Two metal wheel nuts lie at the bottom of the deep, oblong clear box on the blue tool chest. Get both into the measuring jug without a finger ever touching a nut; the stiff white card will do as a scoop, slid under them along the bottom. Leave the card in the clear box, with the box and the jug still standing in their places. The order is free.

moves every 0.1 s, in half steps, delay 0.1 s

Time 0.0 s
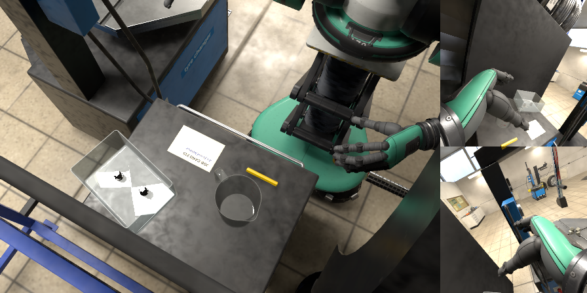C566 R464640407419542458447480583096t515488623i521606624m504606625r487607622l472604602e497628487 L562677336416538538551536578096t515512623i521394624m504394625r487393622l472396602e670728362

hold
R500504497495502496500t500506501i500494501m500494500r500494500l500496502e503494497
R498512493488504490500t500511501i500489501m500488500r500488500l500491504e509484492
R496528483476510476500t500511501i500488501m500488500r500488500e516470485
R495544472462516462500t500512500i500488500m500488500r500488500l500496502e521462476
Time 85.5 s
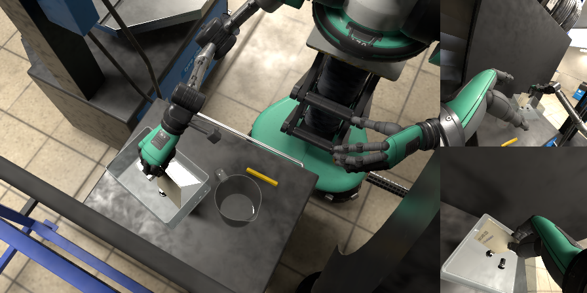C566 R456722333485598485435479427000t516543624i520553625m504552625r489545620l473551609e491720433 L562677336416538538551536578096t515512623i521394624m504394625r487393622l472396602e670728362

hold
R500502500
Rm501493496r500499499
hold
Rt501530485i499478489m501492496r500499499
R500498500t502536479i499475486m500490494
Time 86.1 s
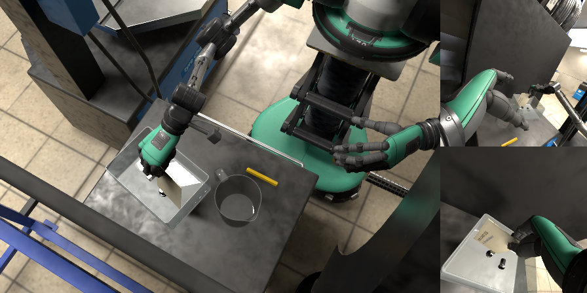C566 R456722333485598485435479427000t515543624i520553625m504552625r489544619l473551609e492720433 L562677336416538538551537578096t515512623i521394624m504394625r487393622l472396602e670728362

R500494500t503538478m500489494
R500492500t502535480i497478488
Rt500527487i498482491m502492496r500501501
Rt500526488
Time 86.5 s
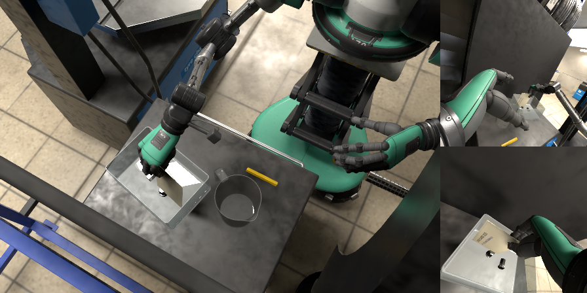C566 R456721333485598485435479427000t515543624i521552625m503553625r489544619l473551609e491720433 L562677336416538538551536578096t515512623i521394624m504394625r487393622l472396602e670728362

hold
hold
R502500501497500503500
R503500503495500506500
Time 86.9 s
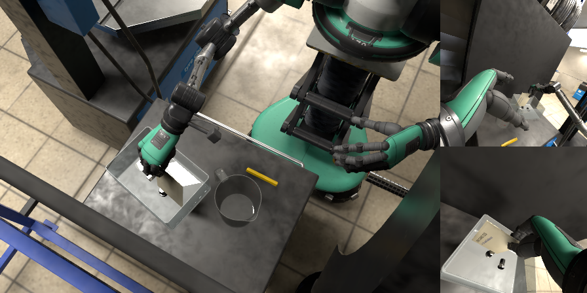C566 R456721333485598485435479427000t515543625i521552625m505553625r489545620l473551609e491720433 L562677336416538538551536578096t515512623i521394624m504394625r487393622l472396602e670728362

R502502504493500508500
R502502504492500506500
hold
hold
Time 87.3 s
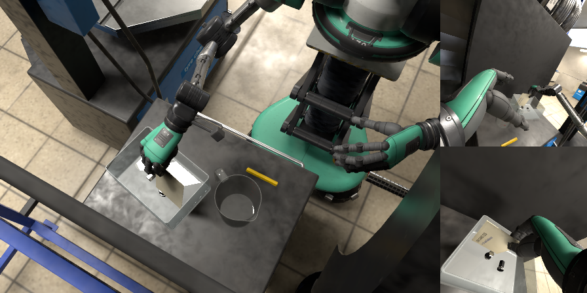C566 R456722334481596480436472428000t515543625i521552625m505553625r489545620l473551609e492721436 L562677336416538538551537578096t515512623i521394624m504394625r487393622l472396602e670728362

hold
R500502500
R500506500
hold
hold
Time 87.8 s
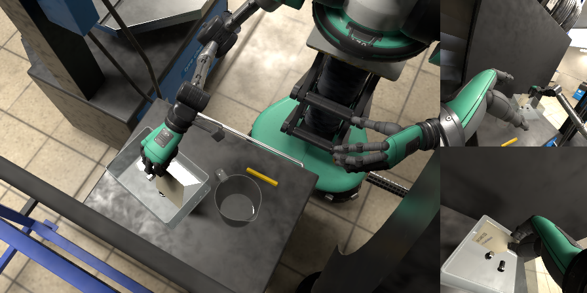C566 R456722334481596480436472428000t515543625i521552625m505553625r489545620l473551609e492722437 L562677336416538538551536578096t515512623i521394624m504394625r487393622l472396602e670728362

hold
R500500500
R499502502
R499504502
R500506500
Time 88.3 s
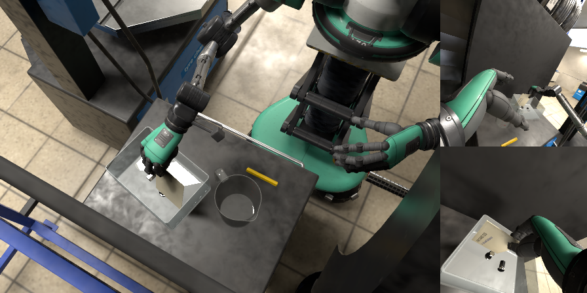C566 R456722334481596480436472429000t515543625i521552625m505553625r489545620l473551609e492722437 L562677336416538538551537578096t515512623i521394624m504394625r487393622l472396602e670728362

R500508500t501531484i498480490m500490495r500499500
R500508500t502535481i498478488m500489494r500499499
Rt502534482i498479489
Rt501527487i498482491m500492495
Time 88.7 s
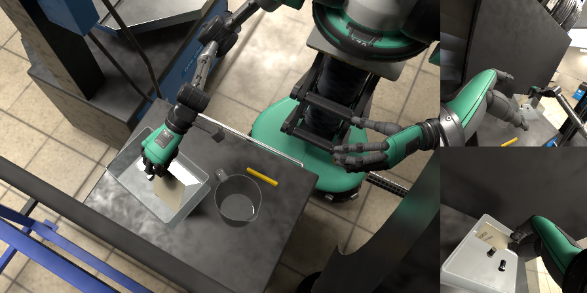C566 R456724334481596480436472429000t515543624i521552625m504553625r489544619l473551609e493722437 L562677336416538538551536578096t515512623i521394624m504394625r487393622l472396602e670728362

Rr500501501
R500500500i498483492m501492496
Ri497484492
R500502500
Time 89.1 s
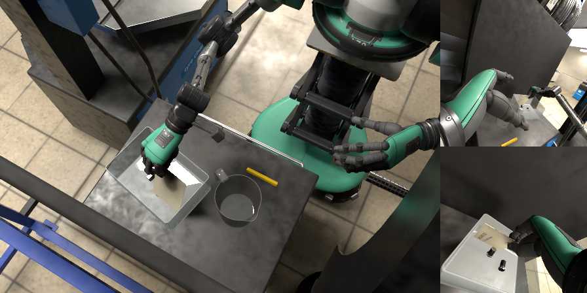C566 R456724334481596480436472429000t516543625i522552625m504553625r489545620l473551609e493722437 L562677336416538538551537578096t515512623i521394624m504394625r487393622l472396602e670728362

R500502500
R500504500t502526488i499481491r500499499
R500506500
R502510501
